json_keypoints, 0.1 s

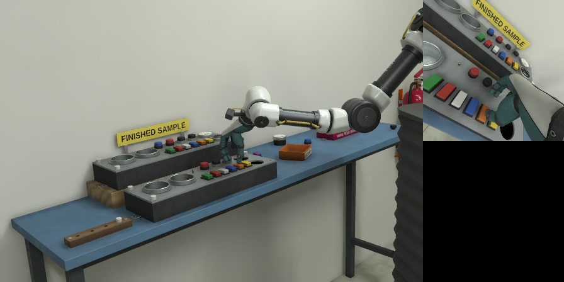R 603 -286 89, 1 1 -100, 59 -81 0, 35, tips 14 22 124, 24 72 125, 7 73 125, -10 40 66, -21 39 60. Base. Camera 787 1226 535, -7 -97 -24, -99 9 -6
{"arm": {"points": [601.6, -287.5, 209.1, 586.8, -263.5, 89.3, 619.3, -308.4, 89.1], "thumb": [13.9, 22.1, 123.9], "index": [23.6, 72.2, 125.4], "middle": [6.7, 72.6, 125.1], "ring": [-10.0, 40.1, 66.1], "little": [-21.4, 39.4, 59.5]}, "base": [0.0, 0.0, 0.000]}

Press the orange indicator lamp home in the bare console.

{"arm": {"points": [599.4, -285.6, 196.6, 582.7, -261.9, 76.6, 616.6, -309.0, 76.6], "thumb": [16.9, 19.1, 125.7], "index": [23.6, 71.5, 125.2], "middle": [6.8, 72.7, 125.1], "ring": [-10.0, 39.7, 65.6], "little": [-21.2, 39.3, 59.0]}}
